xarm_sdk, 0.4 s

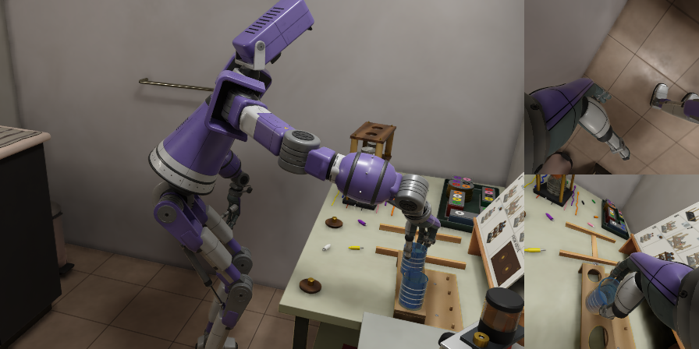R 543 -516 882, 0 -1 -100, 75 66 -1, 52, tips 15 13 124, 24 79 125, 7 80 125, -10 40 59. L 17 365 485, -53 -61 -59, -30 -52 80, 96, tips 15 12 123, 21 -106 124, 4 -106 125, -13 -107 122. Base. Camera 71 -1608 1512, 5 93 -37, 100 -3 5
right.set_servo_cartesian([543.3, -515.6, 881.6, -179.6, 0.1, 131.0])
right.set_gripper_position(458)
right.move_thumb(15.0, 12.9, 124.4)
right.move_index(24.0, 79.3, 125.2)
right.move_middle(6.5, 79.9, 125.0)
right.move_ring(-9.7, 40.4, 59.3)
left.set_servo_cartesian([17.2, 365.5, 485.0, 126.6, 5.3, -37.3])
left.set_gripper_position(850)
left.move_thumb(15.0, 12.0, 123.1)
left.move_index(21.1, -105.7, 124.2)
left.move_middle(4.0, -106.2, 125.3)
left.move_ring(-12.5, -106.9, 121.5)
base.move(0.0, 0.0, 0.0)

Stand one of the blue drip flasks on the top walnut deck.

right.set_servo_cartesian([543.1, -515.9, 912.0, -179.7, 0.1, 131.0])
right.set_gripper_position(325)
right.move_thumb(17.0, 35.9, 120.4)
right.move_index(22.6, 66.8, 123.4)
right.move_middle(6.4, 68.4, 122.2)
right.move_ring(-9.7, 41.4, 57.2)
left.set_servo_cartesian([17.1, 365.5, 485.0, 126.6, 5.3, -37.3])
base.move(0.1, 0.0, 0.0)
